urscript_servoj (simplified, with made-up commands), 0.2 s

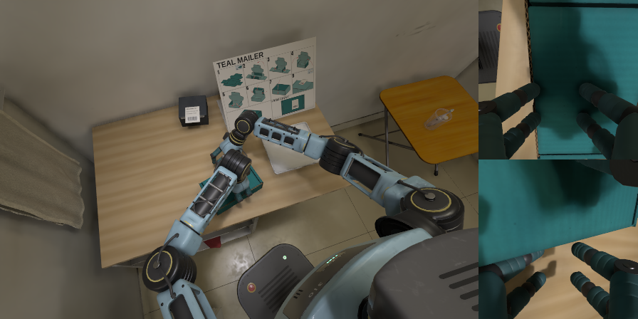R joints 51 18 -51 58 75 -72 -61, 578 -60 851, 4 53 -85, 10 84 53, 27, tips 18 -22 131, 19 22 131, -19 22 131, -19 -22 131. L joints 66 7 -83 80 65 -89 -115, 452 -39 881, 2 0 -100, 99 -10 2, 40, tips 19 29 130, 19 -27 130, -19 -27 130, -19 29 130. Torso joints 736. Base. Camera 225 118 1701, 34 -26 -90, -62 -79 -1
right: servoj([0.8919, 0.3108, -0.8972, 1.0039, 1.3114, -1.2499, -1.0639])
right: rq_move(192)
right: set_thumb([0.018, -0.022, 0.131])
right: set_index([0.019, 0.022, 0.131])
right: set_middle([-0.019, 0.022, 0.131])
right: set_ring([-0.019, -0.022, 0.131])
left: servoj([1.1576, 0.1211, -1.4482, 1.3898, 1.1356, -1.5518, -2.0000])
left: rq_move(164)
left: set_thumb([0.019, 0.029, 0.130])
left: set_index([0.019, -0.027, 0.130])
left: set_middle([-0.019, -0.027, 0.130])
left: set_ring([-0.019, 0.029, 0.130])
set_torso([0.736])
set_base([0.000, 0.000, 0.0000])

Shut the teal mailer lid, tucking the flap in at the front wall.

right: servoj([0.8916, 0.3122, -0.8970, 1.0075, 1.3112, -1.2506, -1.0620])
left: servoj([1.1557, 0.1149, -1.4454, 1.3733, 1.1502, -1.5585, -2.0115])
left: rq_move(175)
left: set_thumb([0.019, 0.027, 0.130])
left: set_index([0.019, -0.025, 0.129])
left: set_middle([-0.019, -0.024, 0.129])
left: set_ring([-0.019, 0.025, 0.129])
set_base([0.000, 0.000, -0.0004])
